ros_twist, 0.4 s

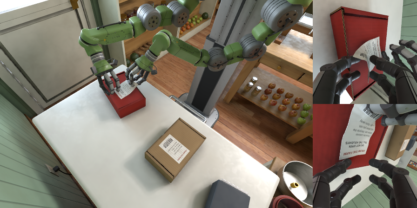R 691 -215 1006, 18 69 -70, -16 73 67, 34, tips 18 -34 150, 18 16 147, -18 16 146, -18 -16 147. L 576 -200 1001, 63 -22 -75, 71 -23 67, 17, tips 18 16 147, 18 -16 146, -18 -17 146, -18 17 147. Base. Camera 959 266 1623, -47 -36 -81, -66 75 5

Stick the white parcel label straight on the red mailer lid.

right_twist: {linear: {x: -0.007, y: -0.014, z: 0.008}, angular: {x: -0.37, y: 0.10, z: 0.01}}
right_gripper: {position: 0.024}
right_thumb: {thumb_x: 0.000, thumb_y: 0.041, thumb_z: -0.005}
right_index: {index_x: 0.000, index_y: 0.000, index_z: 0.000}
right_middle: {middle_x: 0.000, middle_y: 0.000, middle_z: 0.000}
right_ring: {ring_x: 0.000, ring_y: 0.000, ring_z: 0.000}
left_twist: {linear: {x: 0.046, y: -0.032, z: -0.018}, angular: {x: 0.01, y: -0.01, z: -0.17}}
left_gripper: {position: 0.018}
left_thumb: {thumb_x: 0.000, thumb_y: 0.000, thumb_z: 0.000}
left_index: {index_x: 0.000, index_y: -0.003, index_z: -0.002}
left_middle: {middle_x: 0.000, middle_y: 0.000, middle_z: 0.000}
left_ring: {ring_x: 0.000, ring_y: 0.000, ring_z: 0.000}
cmd_vel: {linear: {x: 0.000, y: 0.000}, angular: {z: 0.000}}
